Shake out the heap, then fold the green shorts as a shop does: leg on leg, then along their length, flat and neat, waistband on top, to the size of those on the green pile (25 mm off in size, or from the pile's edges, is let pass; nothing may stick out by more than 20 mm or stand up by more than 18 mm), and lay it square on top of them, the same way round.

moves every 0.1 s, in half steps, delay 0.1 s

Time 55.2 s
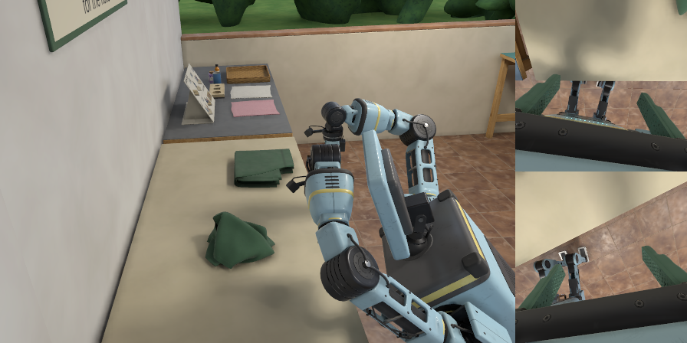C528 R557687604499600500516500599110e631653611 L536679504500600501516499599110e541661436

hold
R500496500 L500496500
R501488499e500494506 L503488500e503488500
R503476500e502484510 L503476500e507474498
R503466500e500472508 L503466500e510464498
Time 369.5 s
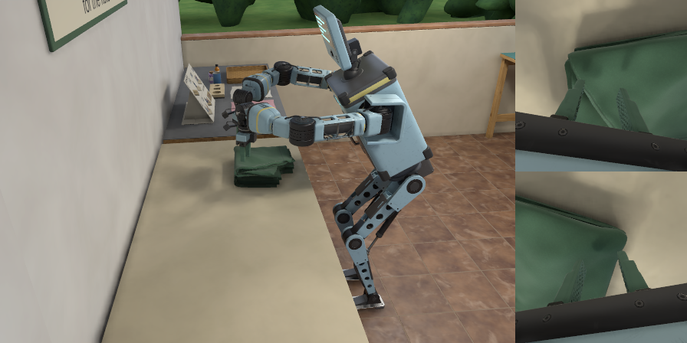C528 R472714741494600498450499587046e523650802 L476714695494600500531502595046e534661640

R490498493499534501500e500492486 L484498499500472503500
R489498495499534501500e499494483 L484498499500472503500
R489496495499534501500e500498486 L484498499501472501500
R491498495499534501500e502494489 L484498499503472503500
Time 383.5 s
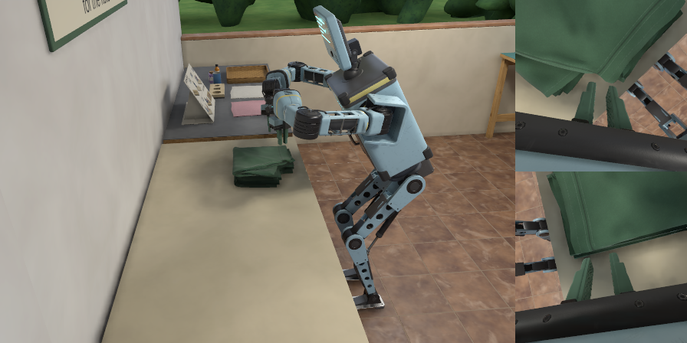C528 R510710759502591459400500494018e545661852 L519704709499600504587499548011e538652633

R523526475527500501492 L506540503501532501497e498524496
R522524477527500503500 L507538504503532503500
R522524477527500503493 L507536504503530503495
R523524475527500501500 L507540504503530500500
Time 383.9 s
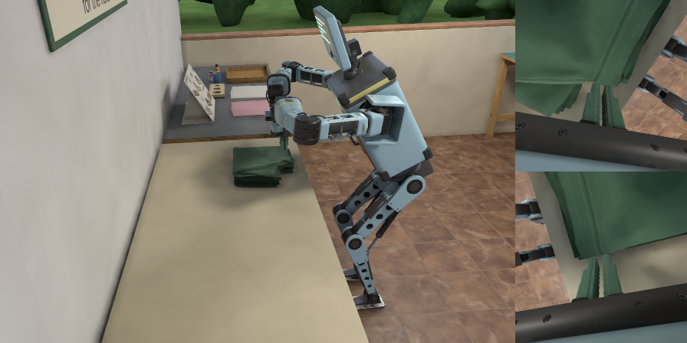C528 R515716754501598478400500494001e536658842 L520713710499600505597500526000e537657632

R519524477526500502500 L506538503501530501500
R512522487516500501500 L501530501501518501500
R507520496 L501522501
R501520501 L501518501
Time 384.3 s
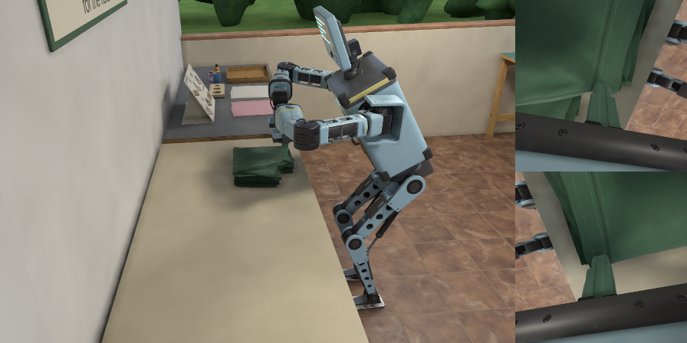C528 R519721750500600493400500494000e530657830 L521721710500600507600500509000e537662632

R500520500 L503516500500500500500
R500520500 L501518499
R500520500 L500518497
R500516500 L500514500
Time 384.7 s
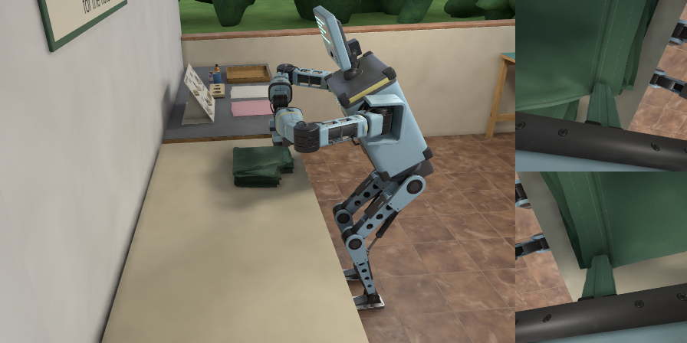C528 R519725750501600493400500494000e529659829 L521725710500600507600500509000e537665631

R503510500 L501510501
R503510500 L501508501
R501510501 L503508500
R504508501 L503506500
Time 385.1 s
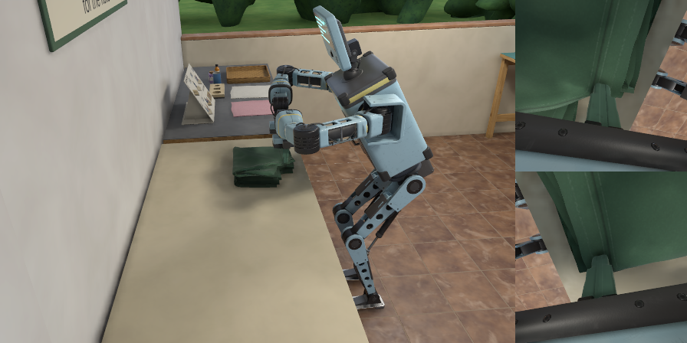C528 R519728750500600493400500494000e529661829 L521727710499600507600500509000e537666632

R507506501e500496497 L506502500
R508506500 L508502500
R511506500 L510502501
R511506500 L510502501
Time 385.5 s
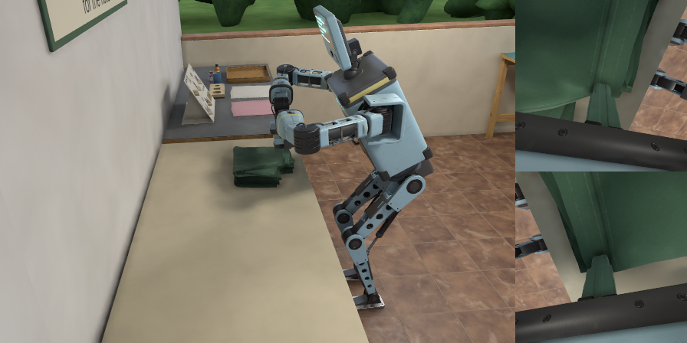C528 R520728750500600493400499494000e529660829 L523727710499600507600500509000e537666631

R510504501 L507500501
R508504500
L503500500
hold
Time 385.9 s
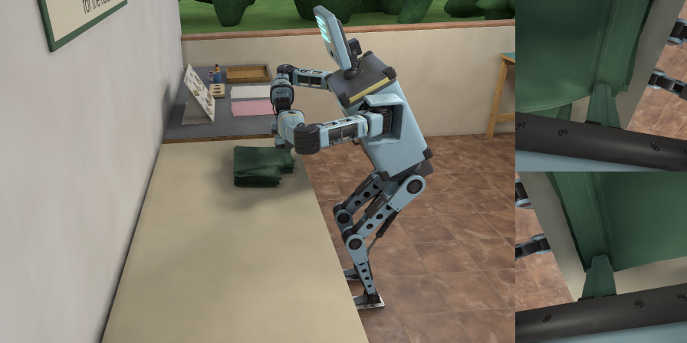C528 R521728750500600493400499494000e529660830 L524727710499600507600500509000e537666631

hold
R506504500 L503502500
R510504501 L507502498
R513504501 L507500498
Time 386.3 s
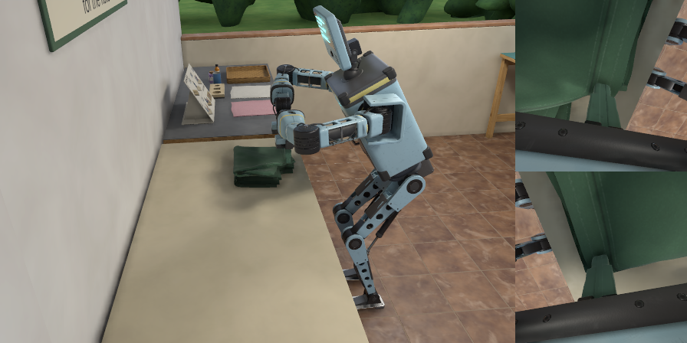C528 R522728750500600493400500494000e529660829 L524727710499600507600500509000e537666631

R511504500 L507500498
R510502501 L508500500
R510502501 L508502500
R507504501 L506504500
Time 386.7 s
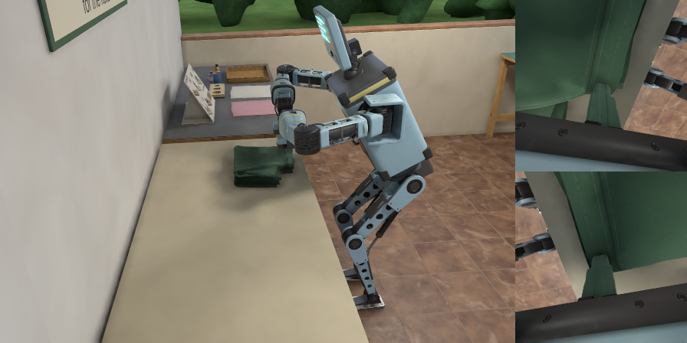C528 R524728750500600493400500494000e529660830 L526727710499600507600500509000e538666631

R504506501 L503506500
R503508500 L500506500
R503510500 L500508500
L500508500
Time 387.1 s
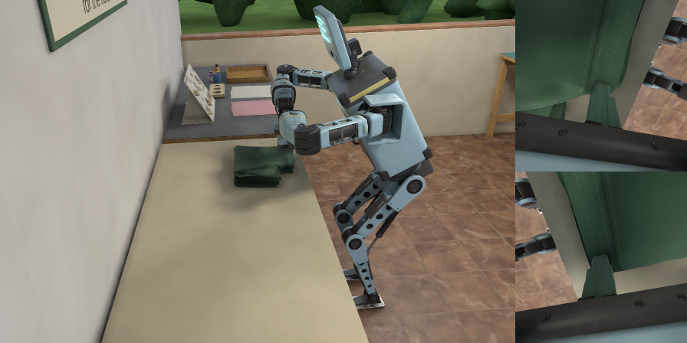C528 R524728750500600493400499494000e529660830 L526728710499600507600500509000e538667631

R503512500 L501510499
hold
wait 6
R501502501 L500500500
R501490501 L500490500
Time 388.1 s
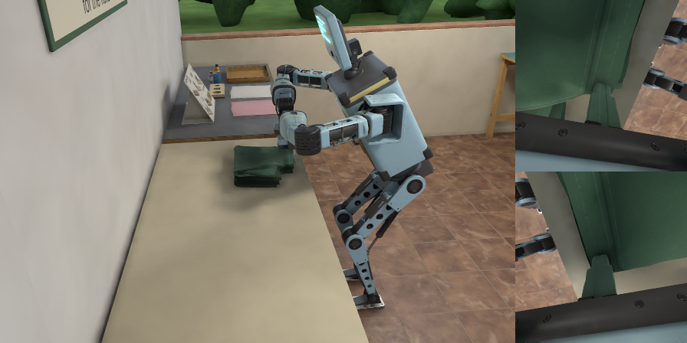C528 R524728750500600493400499494000e529661830 L526728710499600507600500509000e538667630

R501480501 L500482500e499482501
R500470500 L500474500
R495458506 L497462497
R489452514499500499518e512470519 L490456493500498500512
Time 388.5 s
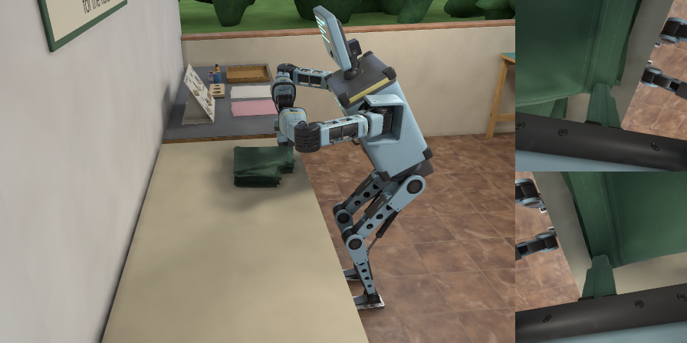C528 R524723750500600493400500494000e530659830 L526723710500600506600500509000e538664630

R478462523487500499500 L477472487497488503500
R468474531474500498537 L467490483492478506522
R464480535469500498500 L461498483490474507500
R463480537469500498527 L461498483492472509511
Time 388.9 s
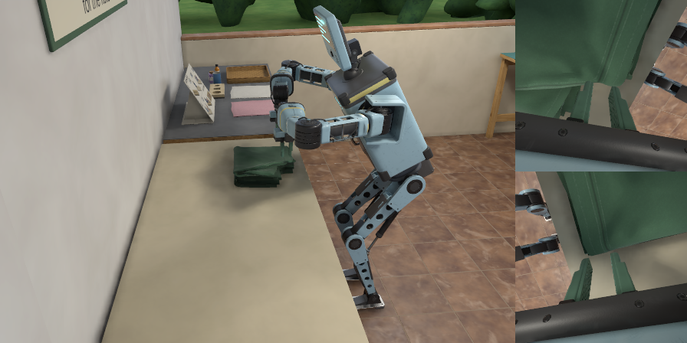C528 R519715756501598480400500494035e535656840 L521718707496600503598503520024e538660630

R463480534469500498500 L463500481492472509500
R463482534469500498520 L464502483493474507500
R457494531466500498500 L476510488496484504500
R457506525465500497519 L490518493
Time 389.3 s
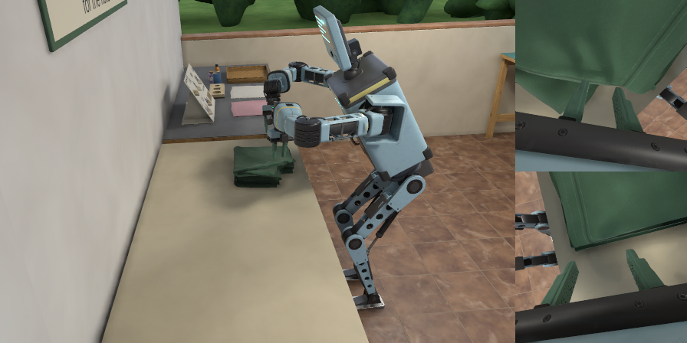C528 R511711764503590457400500494071e546662854 L513718703491599496591510539035e538659631

R454512525463500498500 L496524496e500506500
R454512525463502498514 L496524496
R464514518466500498500 L497520497
R473516511469500498511 L498518496
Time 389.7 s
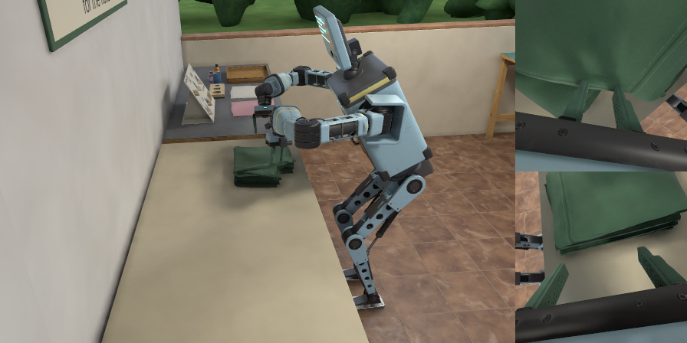C528 R501713769504575434400500494099e553669860 L512723702490599496591511540035e538661631

R476514508472500498500 L498516496
R478514509473500499500 L500516497
R483514506476500499500e507524501 L501514499
R487516505479502499500e501516499 L500512500
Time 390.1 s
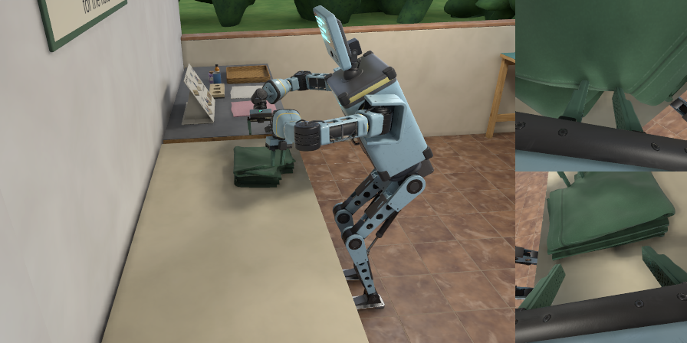C528 R496717771505559419400500494110e555677861 L512726702490599496591511540035e538663630

R489516500482500499500e503522497 L500512500
R489516500483500498500e498524493 L500512500
Re503516497 L500512500
R497504500497500500500
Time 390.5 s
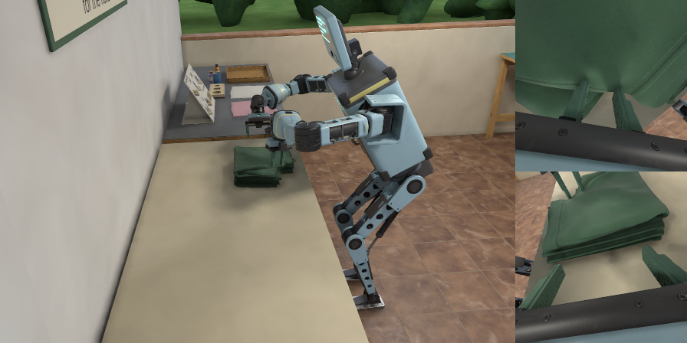C528 R493720772505547412400500494110e555681860 L511727702490599496591511540034e538664630

R500502500
L501508499
L501490499
L499468499
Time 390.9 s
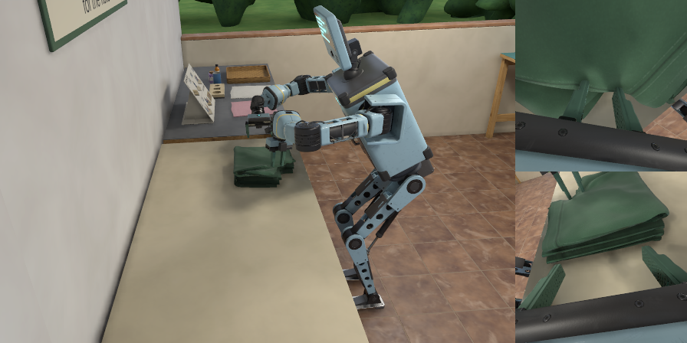C528 R493720772505547412400500494110e556682860 L512727702490599496591511540035e538664630

L483456495
L467456488499500499500
L451474482501502493500
L438490478504504490500e500496500
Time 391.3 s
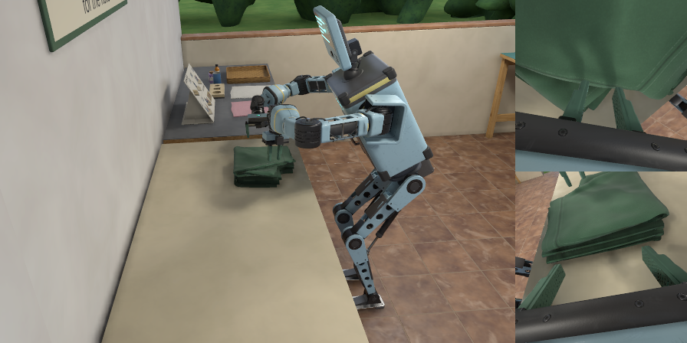C528 R493720772505547412400500494110e556682860 L505718699493600496592508539035e538660630

L436498475505504489500e496500507
L437500476504504490500
L451518482503504494500
L470534488
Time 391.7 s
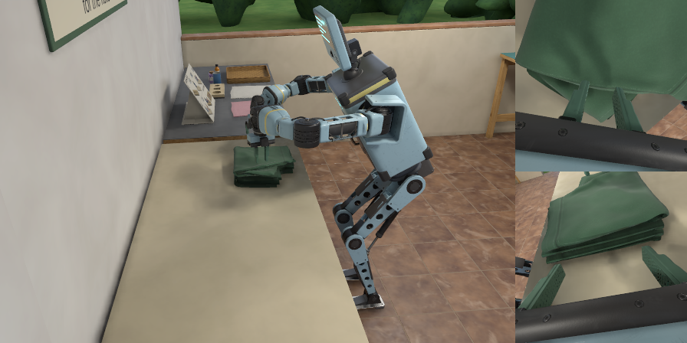C528 R493720772505547412400500494110e556682860 L493718695500600499593501537035e537660631

L488530492500500500500
L498520496
L500516497
L500516497
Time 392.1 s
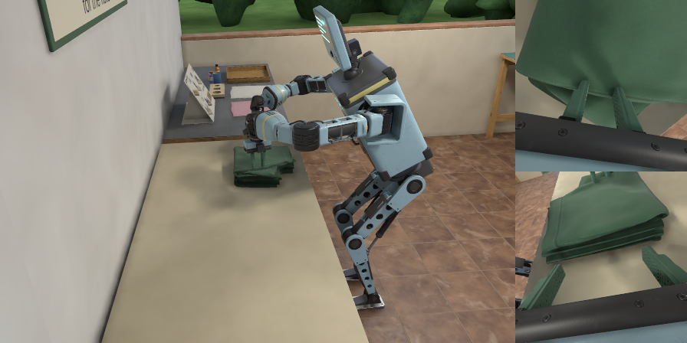C528 R493720772505547412400500494110e556682860 L490724693500600500593500536035e537664632

L500514497
L501512499
L500512500
L500512500
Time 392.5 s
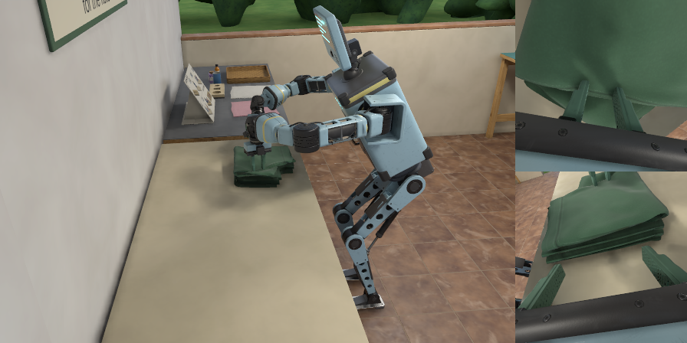C528 R493720772505547412400500494110e556682860 L490727693500600500593500536035e537665632

hold
L501510499
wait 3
R493488499508504497495 L501500499
R489476498515506492489 L501488499
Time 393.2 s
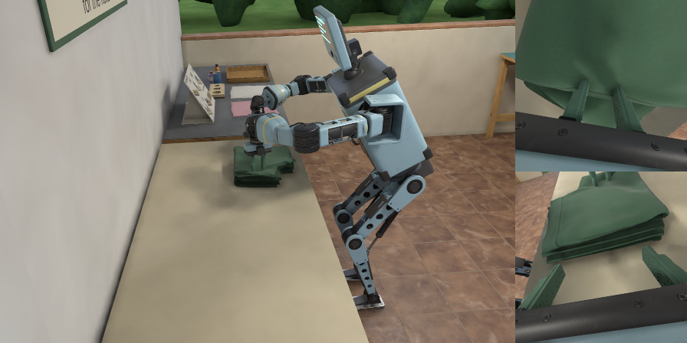C528 R493720772505547412400500494110e556682860 L490727693500600500593500536035e537665632

R487468496520506491500 L500480500
R490470496520506491496 L500476500
R488476492521510489500 L497476500500494500500e500484500
R485486486521514487497e475464485 L493480499500490500500e499484504
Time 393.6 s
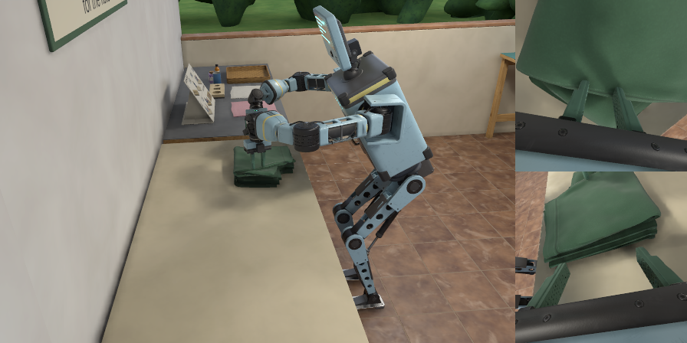C528 R491714771505558419400507499095e553676859 L490723693500600500593500536035e537664632

R484484482522516485500 L490482499500488500500e497488506
R484484485522516485496 L492484500500488500500
R487486485522516485500 L493484499500488500500
R487486485522516485495 L493484499500486500500
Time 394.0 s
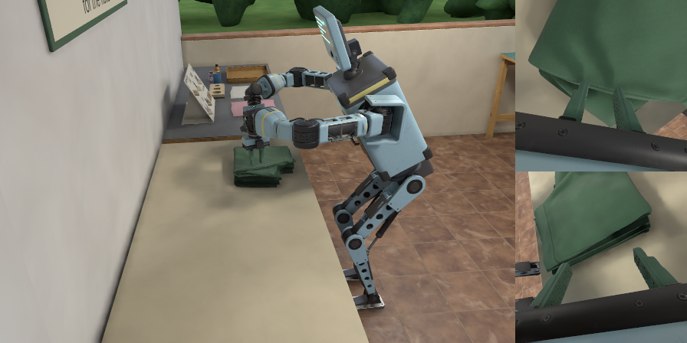C528 R488710768503570429402517512088e547669855 L489719693500600500590500544035e537661633

R482494481521522487500 L487490499500480500500
R480504478517526488495 L483496501500474500500
R478506477514530491500 L482498502499472501500
R478506477515530492495 L483500501500472503500
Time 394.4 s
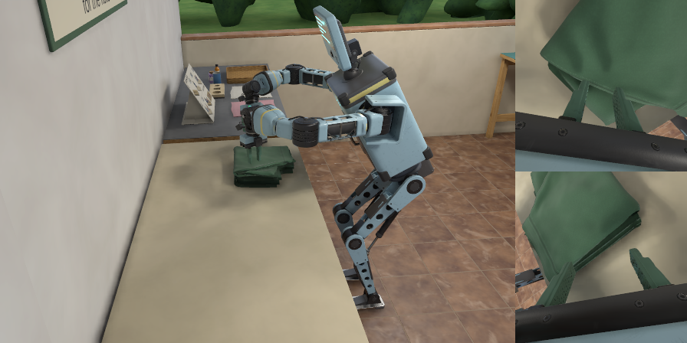C528 R484709764500580440408524531078e541663848 L486717692500600500582500557035e536660634

R479506475517530491500 L482498499501472501500
R479506475517530491496e478472465 L482498499501472501503
R481506477515530492500e478470462 L483498501500472500500
R480506478515532492495 L483498501500470500500
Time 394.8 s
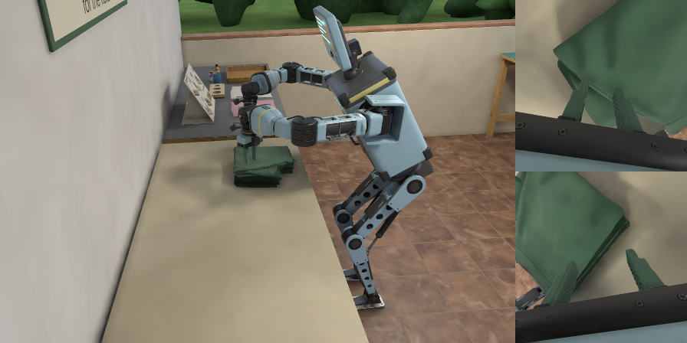C528 R479710758494587451420525554069e536659841 L482716692499600500568500574038e535660636

R480506478517532491500 L480498501500470503500
R481506477517530491495 L482500499500472503500
R481506477517530491500 L483498501501472501500
R482506478515530490495 L482498502500472500500e496494513
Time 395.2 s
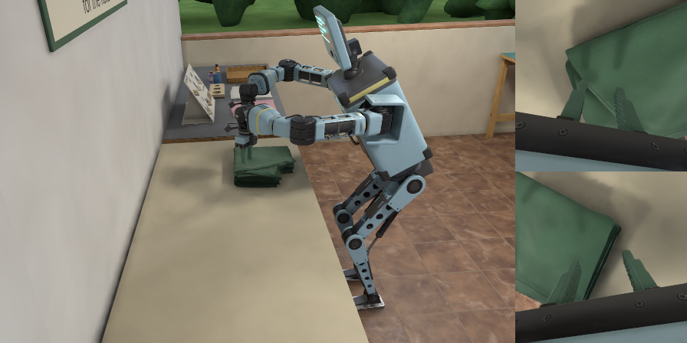C528 R475712753489593464437522574059e531654832 L478716692498600500549501587038e534660639

R482504478515530492500e478478444 L482498502500472500500e496492513
R482504478515530492495 L482496499500470503500e495498511
R481504477517530491500 L483496501500472503500e496496513
R482508475517530491495 L483498501500472500500
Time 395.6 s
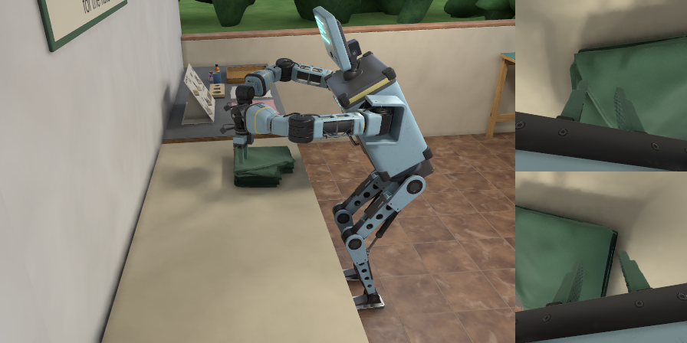C528 R471713748489597478457516589049e526650819 L474715693498600500529501596038e533659642

R482506478515530492500 L482498499500472500500
R484508479515530490496 L483500501501472501500
R484502476515530490500 L483498501500470503500
R485504478515528492500 L482500499500472503500
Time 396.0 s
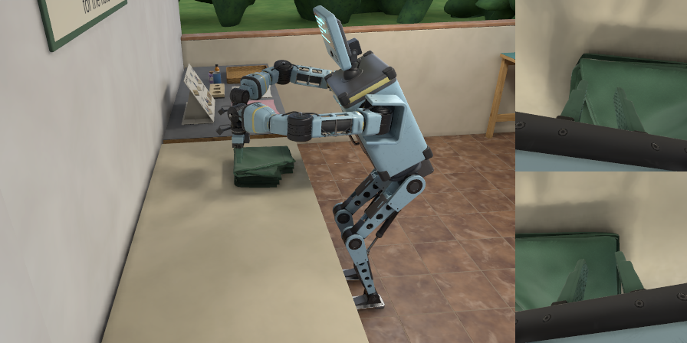C528 R467714743494599492480507598040e523649803 L470715693498600500507500600038e532659645

R488514486510518495500 L487512499500484500500
R493526496 L494524500
R496530502 L496528502
R497528500 L494528500
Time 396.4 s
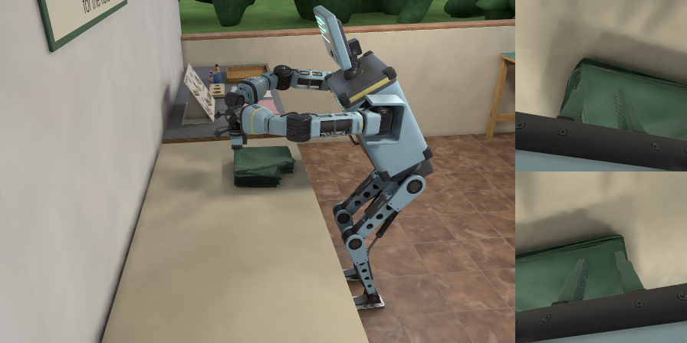C528 R465717740497600500494500600040e522653792 L468717693497600500494500600038e531661647

R499526499 L497526500
R499522499 L500522500
R499520501 L500520500
R499520501 L499520499
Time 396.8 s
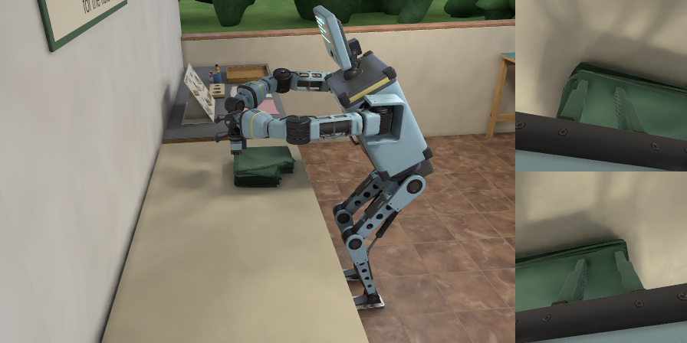C528 R464723740497600500494500600040e522656791 L467723693497600500494500600038e531664648

R500516500 L499516501
R500512500 L499510501
R500512500 L500508500500500500503
R500512500 L500510500500500500503
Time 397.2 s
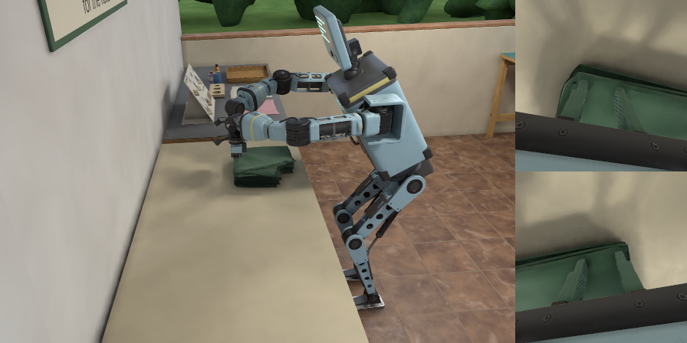C528 R464726740497600499494500600040e522658791 L467726693497600500494500600038e531666649

R500514500501500501497 L500512500
R500516500501500501496 L500514500500500500497e500498500
R500514503500500500510
R500514503501500499503
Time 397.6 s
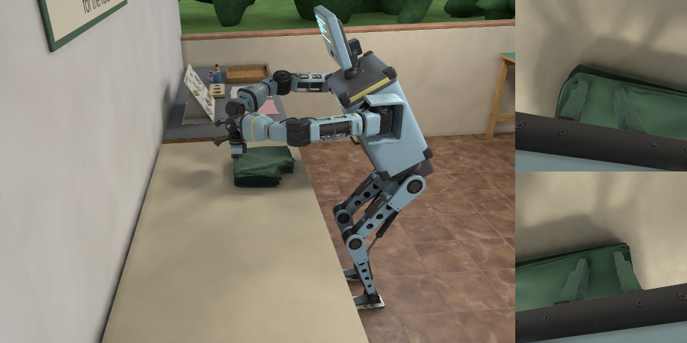C528 R464727740496600499494500600037e522658791 L467727693497600500494500600038e531666649

hold
hold
hold
L500510497499500499503
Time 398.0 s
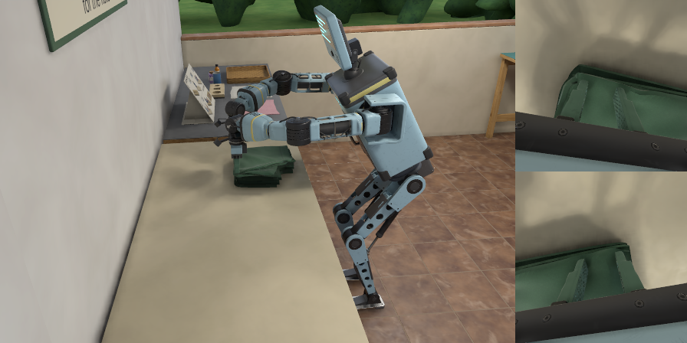C528 R464727740496600499494501600040e522659791 L467727693497600500494500600037e531666648

hold
hold
L499510499499500499497
hold
